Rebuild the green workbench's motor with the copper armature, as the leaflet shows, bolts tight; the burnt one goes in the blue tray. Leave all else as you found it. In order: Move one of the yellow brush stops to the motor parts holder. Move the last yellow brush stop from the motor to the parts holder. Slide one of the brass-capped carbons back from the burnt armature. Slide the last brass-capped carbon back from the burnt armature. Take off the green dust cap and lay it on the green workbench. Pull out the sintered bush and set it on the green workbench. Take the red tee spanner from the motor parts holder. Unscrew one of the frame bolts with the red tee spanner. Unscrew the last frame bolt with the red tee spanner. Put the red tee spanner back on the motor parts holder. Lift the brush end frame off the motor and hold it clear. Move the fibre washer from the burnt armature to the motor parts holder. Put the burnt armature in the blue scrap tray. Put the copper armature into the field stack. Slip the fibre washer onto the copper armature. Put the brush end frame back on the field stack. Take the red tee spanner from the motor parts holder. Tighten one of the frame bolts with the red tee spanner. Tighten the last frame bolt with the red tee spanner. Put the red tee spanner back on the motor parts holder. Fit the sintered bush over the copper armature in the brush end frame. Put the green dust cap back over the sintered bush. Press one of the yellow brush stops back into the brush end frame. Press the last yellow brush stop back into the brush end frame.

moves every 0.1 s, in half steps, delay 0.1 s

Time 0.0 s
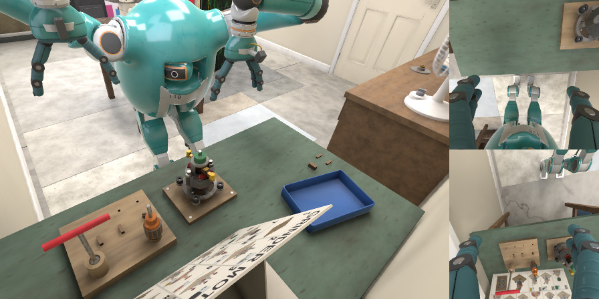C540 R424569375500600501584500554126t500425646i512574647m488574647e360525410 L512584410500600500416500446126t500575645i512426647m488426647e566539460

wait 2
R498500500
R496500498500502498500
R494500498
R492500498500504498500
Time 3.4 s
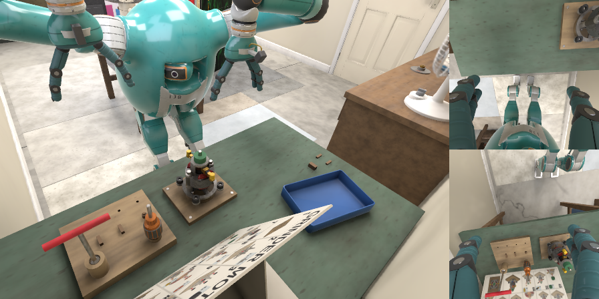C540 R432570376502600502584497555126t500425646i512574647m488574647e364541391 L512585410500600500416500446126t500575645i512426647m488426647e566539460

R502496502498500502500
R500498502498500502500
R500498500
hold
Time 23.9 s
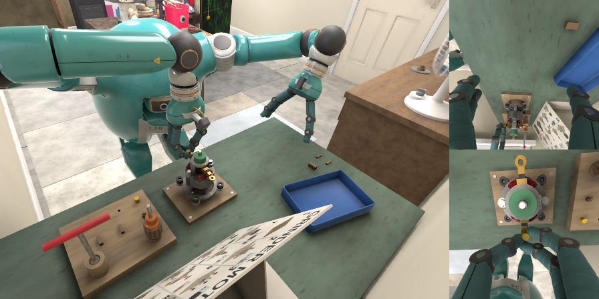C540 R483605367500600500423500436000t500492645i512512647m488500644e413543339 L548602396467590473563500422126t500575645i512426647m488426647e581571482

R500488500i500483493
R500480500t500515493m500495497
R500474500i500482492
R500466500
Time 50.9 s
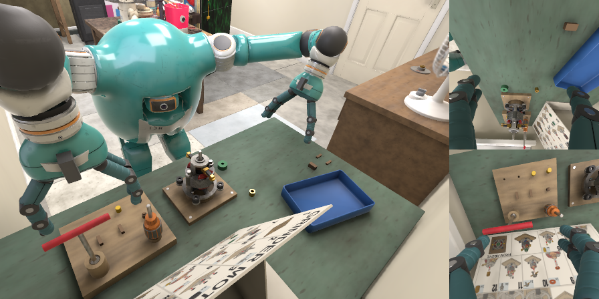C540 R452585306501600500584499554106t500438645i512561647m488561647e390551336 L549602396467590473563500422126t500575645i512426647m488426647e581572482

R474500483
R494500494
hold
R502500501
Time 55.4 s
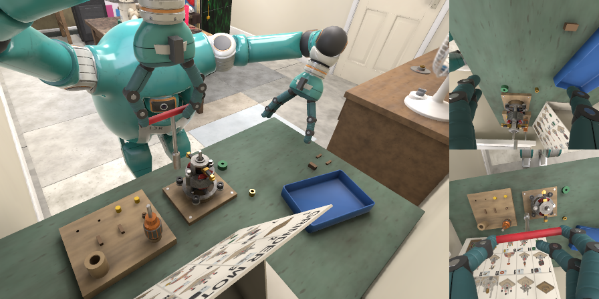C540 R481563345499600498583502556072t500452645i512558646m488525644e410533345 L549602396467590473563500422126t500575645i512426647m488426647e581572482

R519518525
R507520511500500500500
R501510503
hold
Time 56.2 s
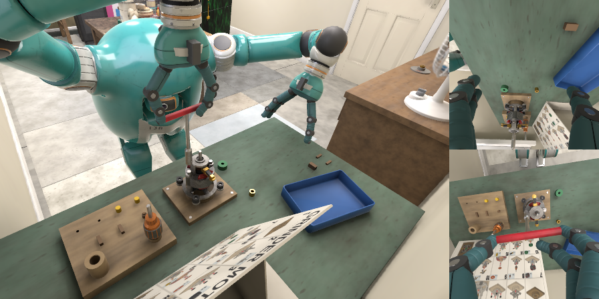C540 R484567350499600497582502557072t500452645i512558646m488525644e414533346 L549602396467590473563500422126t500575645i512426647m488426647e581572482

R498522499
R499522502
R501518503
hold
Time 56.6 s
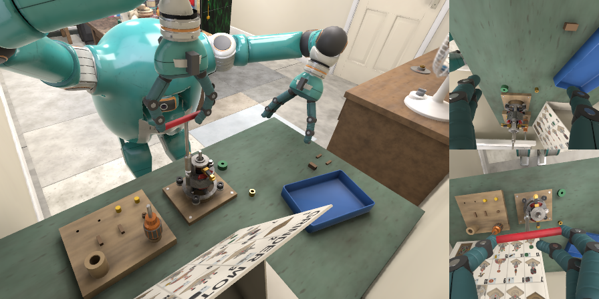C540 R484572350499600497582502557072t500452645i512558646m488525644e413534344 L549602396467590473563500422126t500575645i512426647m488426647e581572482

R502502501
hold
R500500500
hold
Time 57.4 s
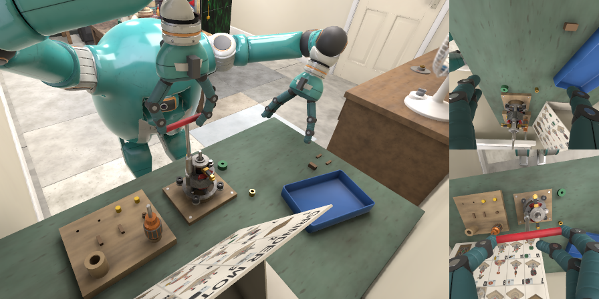C540 R484573351499600497582502557072t500452645i512558646m488525644e413535344 L549602396467590473563500422126t500575645i512426647m488426647e581572482

R500506500
R500506500
R500506500
R500506500500492500500
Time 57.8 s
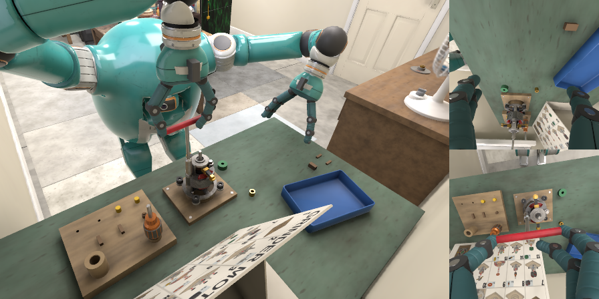C540 R484574350499600497582502557072t500452645i512558646m488525644e413536343 L549602396467590473563500422126t500575645i512426647m488426647e581572482

R502504501500454500500e499504497
R504500501498414499500
R506500502498398499500
R505500504500394500500e506520489
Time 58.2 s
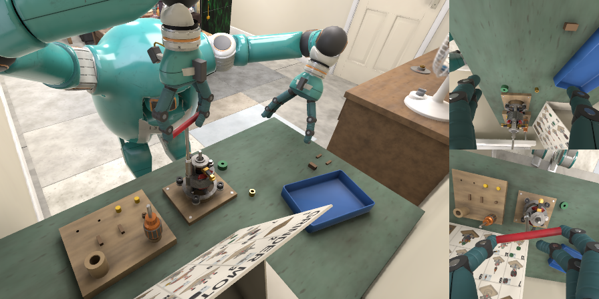C540 R485575351501600496551503586072t500452645i512558646m488525644e413537342 L549602396467590473563500422126t500575645i512426647m488426647e581572482

R503500503500392500500
R503500505498400499500
R501500503500438500500e503508497
hold
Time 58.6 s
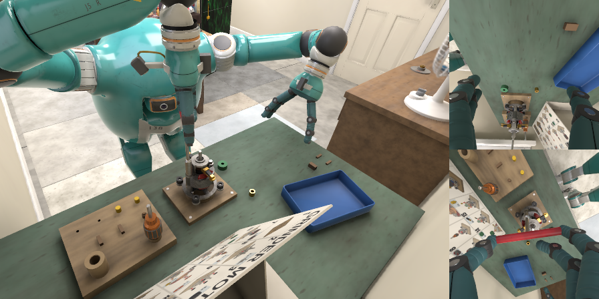C540 R486575351504600498479503598072t500452645i512558646m488525644e414542340 L549602396467590473563500422126t500575645i512426647m488426647e581572482

hold
R499500502500500500500
hold
Rt500517499i500472500
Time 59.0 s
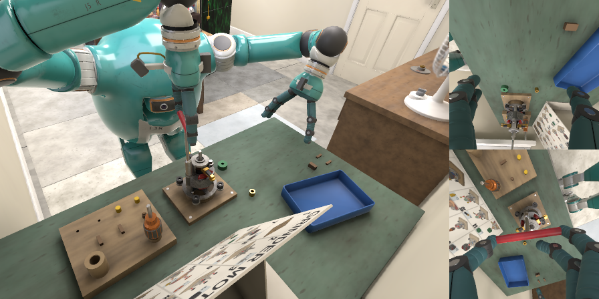C540 R486575351503600498475503597072t500452645i512558646m488525644e414542340 L549602396467590473563500422126t500575645i512426647m488426647e581572482

Rt500506500i500490501
Rt500499500i500501500m500501500
Rt500498500i500502500m500502500
Rt500497500i500503500m500504500
Rt500496500i500504500m500505500
Rt500489500i500511500m500522502
Rt500489500m500531502
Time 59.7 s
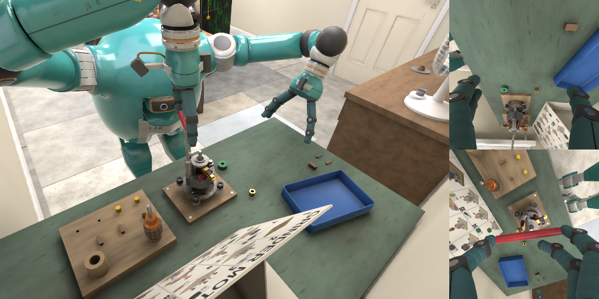C540 R486575352503600498475503597080t500448645i512562646m488529644e414542340 L549602396467590473563500422126t500575645i512426647m488426647e581572482

Rt500492500i500505500
Ri500497501m500516500
Ri500494501m500507500
Ri500493501m500503500
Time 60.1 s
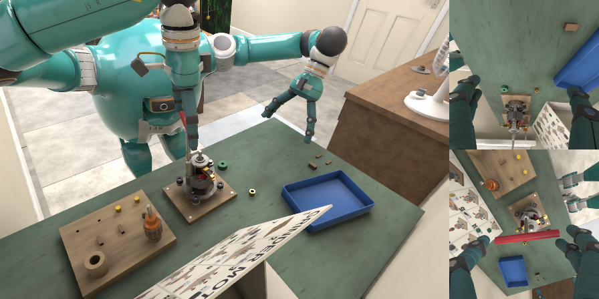C540 R486575352503600498475503597109t500438645i512570646m488558647e414542340 L549602396467590473563500422126t500575645i512426647m488426647e581572482

R496500499i500493500
R482502498501500503500
R466504499503500505500
R467502510503500505500
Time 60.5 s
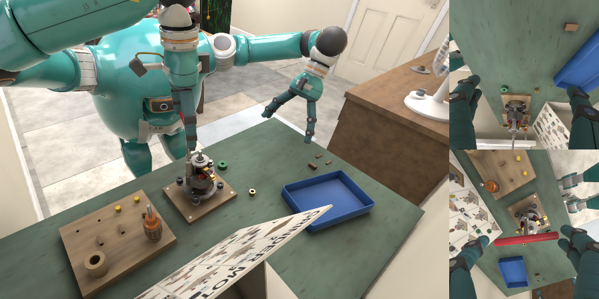C540 R484575351503600498475502597106t500437645i512562647m488561647e413542340 L549602396467590473563500422126t500575645i512426647m488426647e581572482

R475500519
R486500516
hold
hold
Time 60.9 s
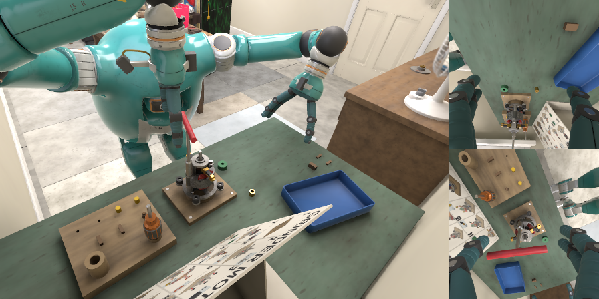C540 R478575354500600499475501597106t500437645i512561647m488561647e409542339 L549602396467590473563500422126t500575645i512426647m488426647e581572482

hold
R532498505502508501500
R564496515502516501500
R586498544500524500500e581478528
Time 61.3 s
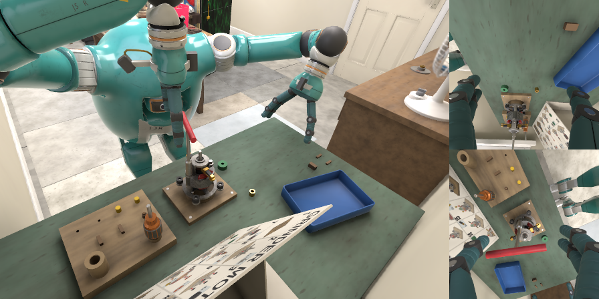C540 R481575354500600500477500597106t500437645i512561647m488561647e411542340 L548602396467591473563500422126t500575645i512426647m488426647e581572482

R587498574500530500500e585474537
R543498597500530500500t500501500e552472532
R490500604501530498500e508472520
R438500572501532498500e460478501
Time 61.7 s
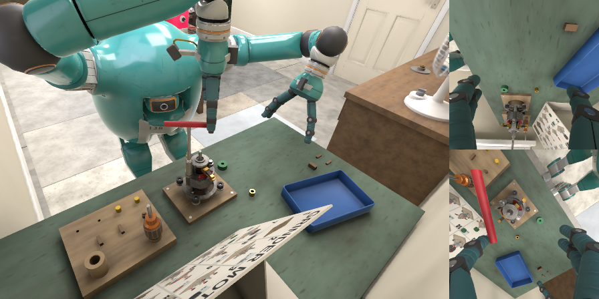C540 R496575369499600500498500600106t500437645i512561647m488561647e427537346 L549602396467590473563500422126t500575645i512426647m488426647e581572482

R409500526501532498500e423490484
R412500466502530501500e408502477
R437498418502530501500
R488500391502532501500
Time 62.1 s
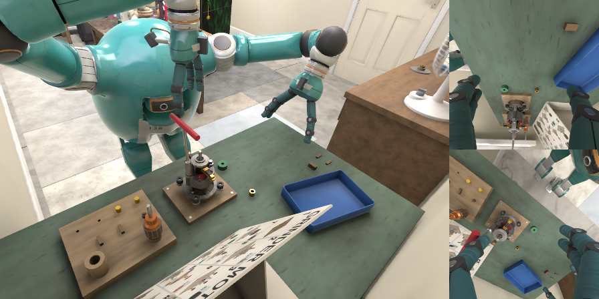C540 R480575376501600499521501598105t500438645i512561647m488561647e414534345 L548602396467590473563500422126t500575645i512426647m488426647e581572482

R542500388502532501500
R591500417499532502500t500499500e573506508
R621500461497530501500e609492528
R619498521497530501500e612488542
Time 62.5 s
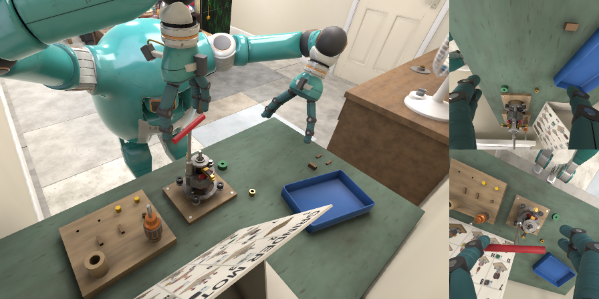C540 R487575354500600501544499590105t500438645i512561647m488561647e416538343 L548602396467591473563500422126t500575645i512426647m488426647e581572482

R595498568498530499500e592486546
R544500595499530497500e545480534
R488498597499532497500e496472518
R436498565501532498500e449476493
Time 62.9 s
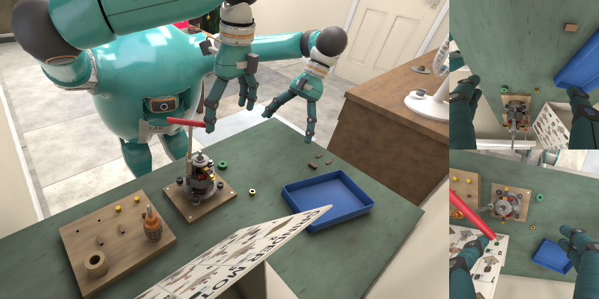C540 R506575365500600500564500577106t500437645i512561647m488561647e434534351 L549602396467590473563500422126t500575645i512426647m488426647e581572482

R406500521503530499500e415486476
R408500460502530501500e405500468
R429500411502532501500e417512470
R478500383502532501500
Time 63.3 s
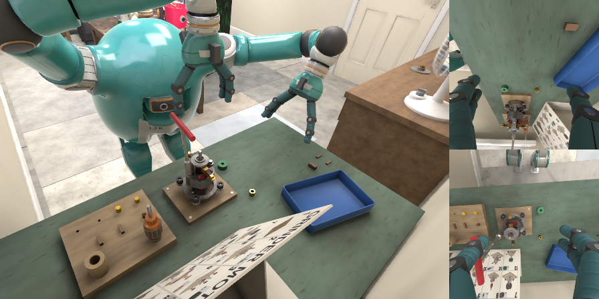C540 R489574370501600499580500560106t500438645i512561647m488561647e419531348 L548602396467590473563500422126t500575645i512426647m488426647e581572482

R531500377499532502500
R582500407499530502500
R612500449500530500500e612504531
R611500510498530499500t500501500e611496546
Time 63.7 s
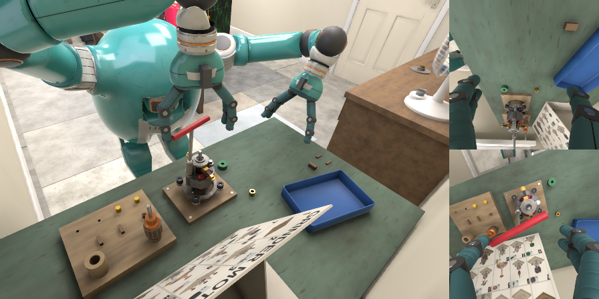C540 R494574346500600501592499539106t500437645i512561647m488561647e421535345 L548602396467591473563500422126t500575645i512426647m488426647e581572482

R590498560498532499500e585490550
R538500589498532499500
R483498594498530499500
R429498560501530498500
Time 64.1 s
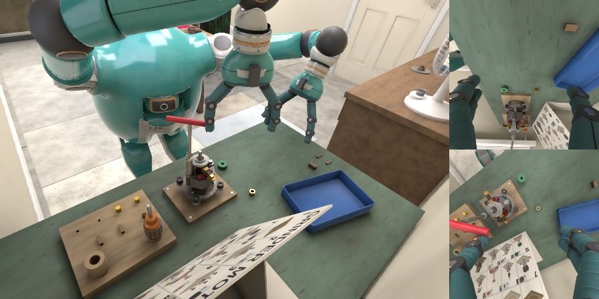C540 R511574356500600500599500516106t500438645i512561647m488561647e438534354 L549602396467590473563500422126t500575645i512426647m488426647e581572482

R397498518501532498500e396480469
R395500460502532501500e393492468
R416500412502530501500t500499500e411510470
R464502380502530501500e463520477
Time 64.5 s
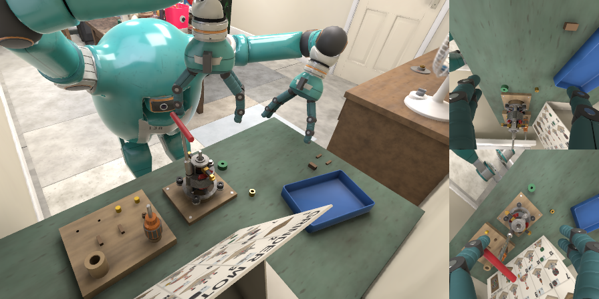C540 R493574360501600499600499492105t500439645i512561647m488561647e419530349 L548602396467590473563500422126t500575645i512426647m488426647e581572482

R517502375502532501500e524518491
R568500405499532502500
R600500447499530502500
R601500507497530501500
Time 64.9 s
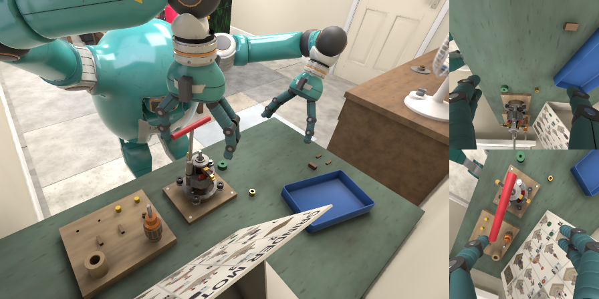C540 R494574336501600501595500468106t500437645i512561647m488561647e422534347 L548602396467591473563500422126t500575645i512426647m488426647e581572482

R579500559498532499500
R529496590499530497500e509476522
R474498595498530499500t500501500e454464504
R423500560500532500500e411470483
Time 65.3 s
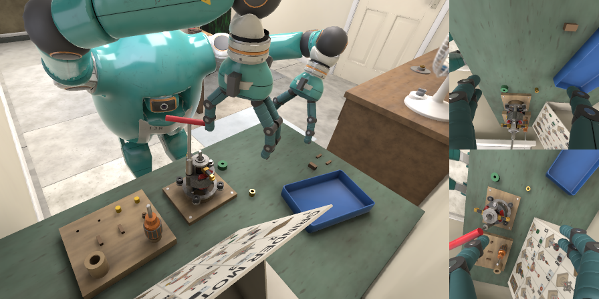C540 R509574345500600500585500447106t500437645i512561647m488561647e437533353 L549602396467590473563500422126t500575645i512426647m488426647e581572482

R392500518503530499500e389480473
R403500480503526499500e403494476
R438500466502520501500t500499500e440502484
R491502495e491504495
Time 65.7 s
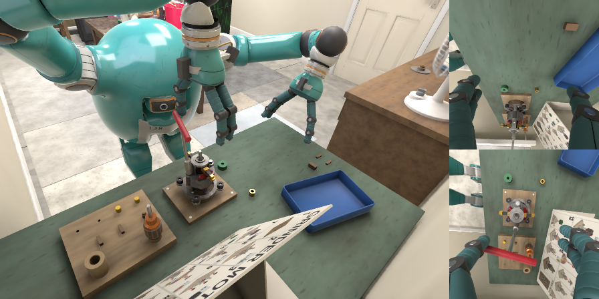C540 R490574351501600499571499430105t500439645i512561647m488561647e416528349 L548602396467590473563500422126t500575645i512426647m488426647e581572482

R528504529e532510498
R528504529499500502500e532510498
R511502510500502500500
hold
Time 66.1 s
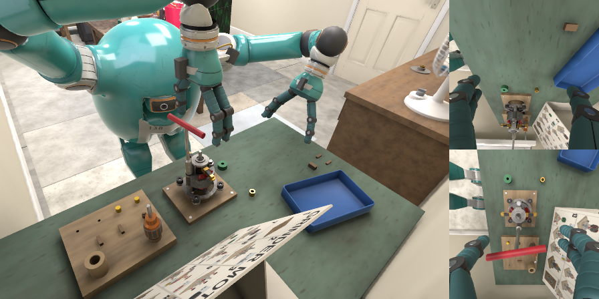C540 R492574353500600500568500427106t500438645i512561647m488561647e418530348 L549602396467590473563500422126t500575645i512426647m488426647e581572482

hold
hold
hold
hold
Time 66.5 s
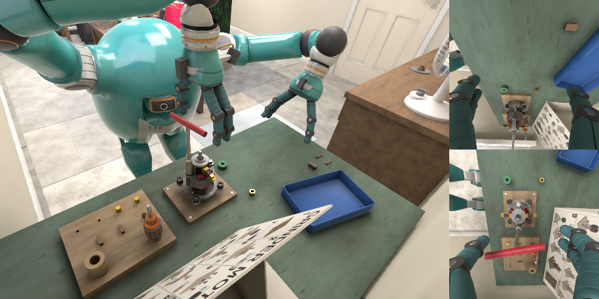C540 R492574353500600500567500426106t500438645i512561647m488561647e418530348 L549602396467590473563500422126t500575645i512426647m488426647e581572482

R487498508499498502500
R474498514499494502500
R468498506
R470500494500498500500
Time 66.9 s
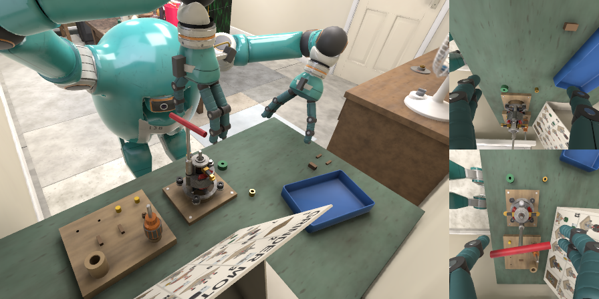C540 R489574354500600500569500427106t500438645i512561647m488561647e416530348 L549602396467590473563500422126t500575645i512426647m488426647e581572482

R475500485499498502500
R483500482
R492500487
R497500495
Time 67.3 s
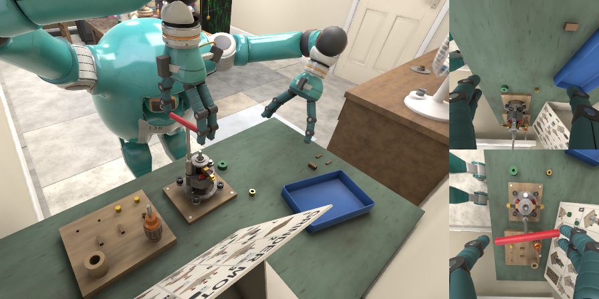C540 R484574352499600499570500429106t500438645i512561647m488561647e411530346 L549602396467590473563500422126t500575645i512426647m488426647e581572482

hold
hold
Rt500509500i500491500m500492500
Rt500512500i500488500m500489500
Rt500511500i500488500m500489500
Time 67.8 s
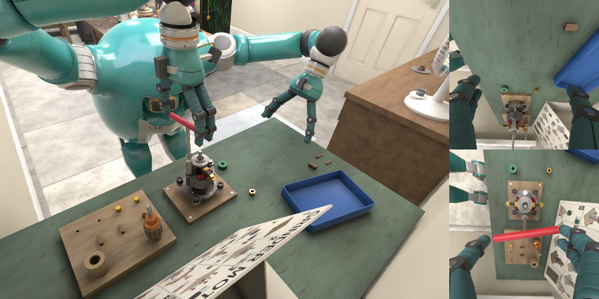C540 R483574351499600499570500428098t500442645i512557647m488557647e411531346 L549602396467590473563500422126t500575645i512426647m488426647e581572482

Rt500503500i500495500m500489499
Rt500499501m500498500
Rt500511502i500487501m500492501
Rt500524500i500479500m500486500
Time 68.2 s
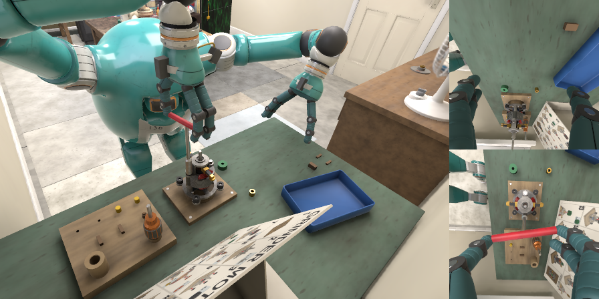C540 R483574351499600499570500428090t500444646i512553646m488547646e411531346 L549602396467590473563500422126t500575645i512426647m488426647e581572482

Rt500529498i500477499m500482499
Rt500530497i500471498m500481497
Rt500531496i500466497m500486498
Rt500530496i500464497m500491498
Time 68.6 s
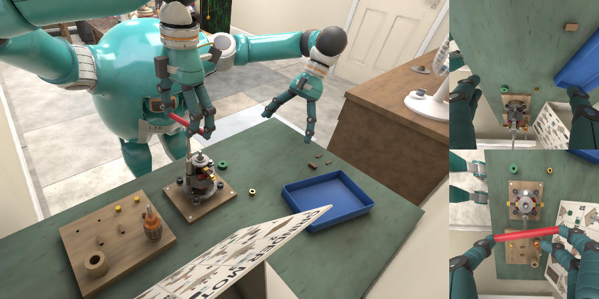C540 R483574351499600500570501429075t500449646i512555646m488528645e411531346 L549602396467590473563500422126t500575645i512426647m488426647e581572482

hold
Rt500528496m500499499
R500498500499500497500t500525497i500467498m500502501
R497496501t500524498i500468498m500503501
R496494501497480497500t500523498m500503501
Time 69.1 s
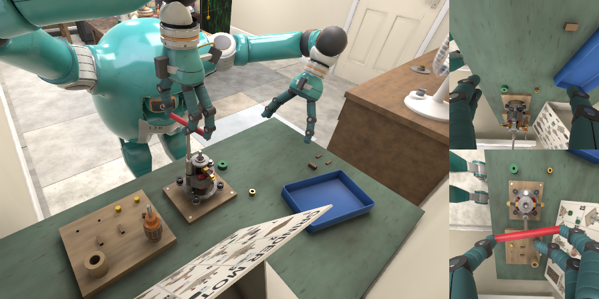C540 R483574352499600500570501429072t500451645i512556646m488523644e411531346 L549602396467590473563500422126t500575645i512426647m488426647e581572482

R499496497497442497500t500522498i500468498e493506496
R501498496499414497500i500466498m500502500
R504498495498408499500
R506498496498408499500e507514492
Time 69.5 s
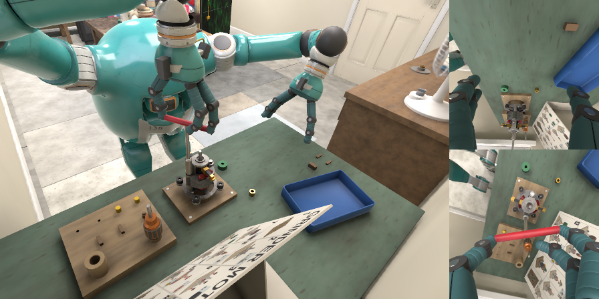C540 R483573351500600499592499460073t500451646i512557646m488525645e410532345 L549602396467590473563500422126t500575645i512426647m488426647e581572482

R507498498500406500500t500524498i500465497m500499500
R507498498498406499500
R507500498499406497500t500525497i500463497m500498500e507516492
R506500502501406498500
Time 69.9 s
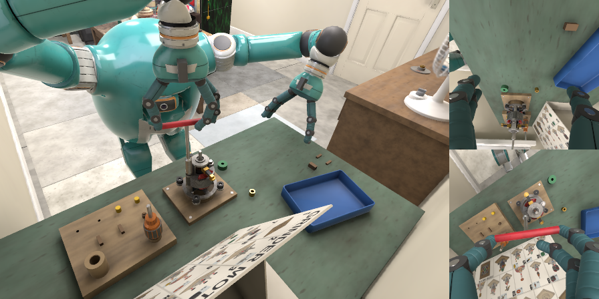C540 R484573350501600499596500529073t500450646i512556646m488526645e412536343 L549602396467590473563500422126t500575645i512426647m488426647e581572482

R507498504500406500500
R507498504500408500500t500524498i500466498e511514493
R505500504500408500500t500523498i500468498m500501500e508512494
R505500504501432498500
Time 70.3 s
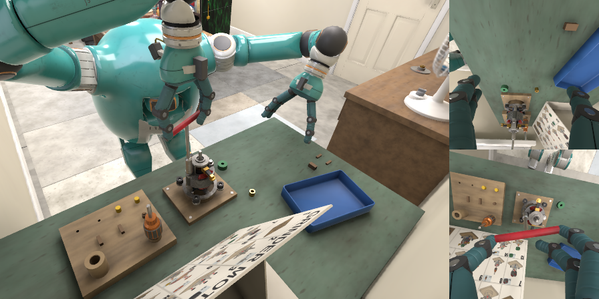C540 R485573351501600500554500584073t500450645i512556646m488525645e415540341 L549602396467590473563500422126t500575645i512426647m488426647e581572482

R503500503501476498500t500522498i500466497m500502500
R499500502503504499500
hold
R499498502t500523498
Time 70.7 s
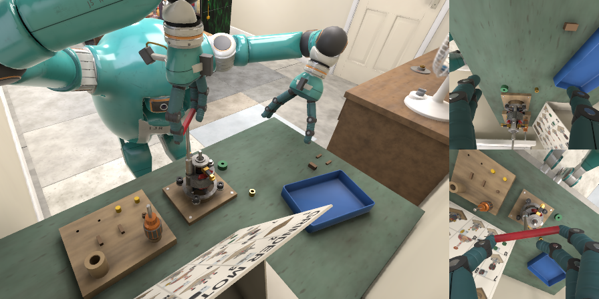C540 R486573351502600500529500596074t500450645i512556646m488526645e415541341 L549602396467590473563500422126t500575645i512426647m488426647e581572482

R501494503t500524498m500499500
R501490503
R499488502
R500480500
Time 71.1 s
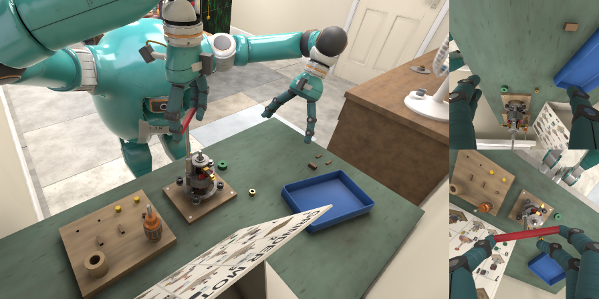C540 R486572351502600500530500595074t500450645i512556646m488526645e416541341 L549602396467590473563500422126t500575645i512426647m488426647e581572482

R500464500
R503450503500508500500
R509438510500522500500t500522498i500467498m500501500
R521444518500538500500e530462531
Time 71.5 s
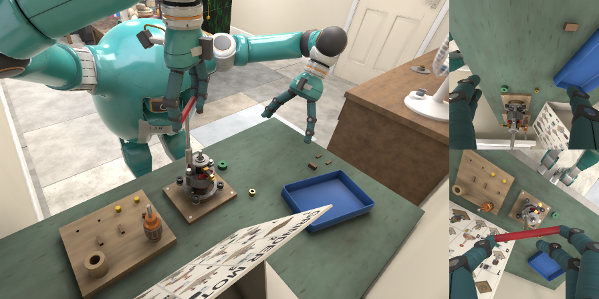C540 R486565351502600501532499595074t500450645i512556646m488525645e417538343 L549602396467590473563500422126t500575645i512426647m488426647e581572482

R532466525500554500500e531466532
R536494531502564501500e530478525
R538520532502566501500e526488517
R532536525500554500500
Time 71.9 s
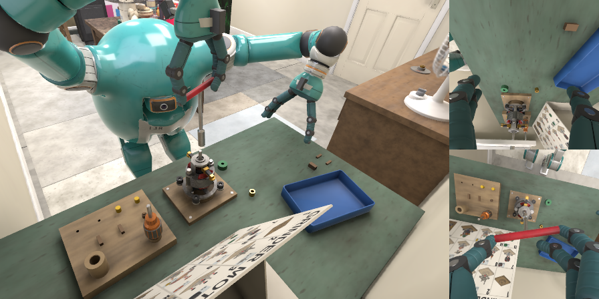C540 R492558357501600500565499576074t500450645i512556646m488526645e424531349 L549602396467590473563500422126t500575645i512426647m488426647e581572482

R518544515500534500500t500524498i500466498m500499500
R508536507501516498500
hold
R500502500
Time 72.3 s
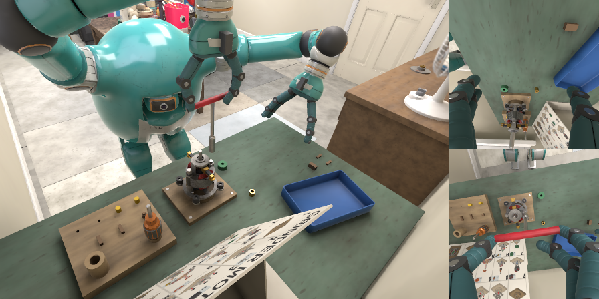C540 R497566361501600500584499554074t500450645i512556646m488526645e426532349 L549602396467590473563500422126t500575645i512426647m488426647e581572482

R500500500500500500500
hold
R500502500501500503500t500522498i500467498m500501500
R500504500501498504500
